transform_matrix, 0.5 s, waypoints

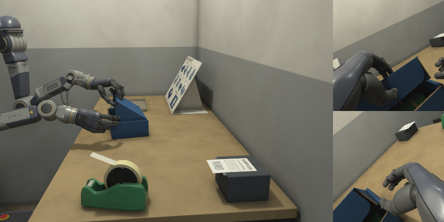R 560 -132 94, 78 55 -30, 58 -82 0, 25, tips 15 27 124, 24 66 126, 6 67 125, -10 40 66, -21 39 59. L 564 -1 138, 53 -40 -75, -76 18 -63, 27, tips 16 -24 124, 23 -68 126, 6 -66 125, -10 -41 61, -21 -40 55. Base. Camera 671 -1208 422, 8 96 -27, 100 -9 -1
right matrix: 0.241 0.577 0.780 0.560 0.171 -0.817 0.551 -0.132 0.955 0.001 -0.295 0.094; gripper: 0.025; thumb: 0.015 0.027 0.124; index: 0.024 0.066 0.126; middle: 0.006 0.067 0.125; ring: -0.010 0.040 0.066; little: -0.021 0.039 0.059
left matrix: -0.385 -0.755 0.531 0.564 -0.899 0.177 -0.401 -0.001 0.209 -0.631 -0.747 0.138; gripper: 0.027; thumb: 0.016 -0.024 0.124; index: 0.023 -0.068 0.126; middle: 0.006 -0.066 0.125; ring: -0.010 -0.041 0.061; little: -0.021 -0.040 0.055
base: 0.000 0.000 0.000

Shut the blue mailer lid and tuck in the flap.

right matrix: 0.239 0.578 0.780 0.591 0.171 -0.816 0.552 -0.192 0.956 0.001 -0.294 0.173; gripper: 0.024; thumb: 0.015 0.028 0.124; middle: 0.006 0.068 0.125
left matrix: -0.481 -0.633 0.606 0.551 -0.854 0.184 -0.486 -0.004 0.196 -0.752 -0.630 0.108; gripper: 0.014; thumb: 0.015 -0.027 0.124; index: 0.024 -0.064 0.125; middle: 0.006 -0.066 0.126; ring: -0.010 -0.041 0.062; little: -0.021 -0.040 0.056
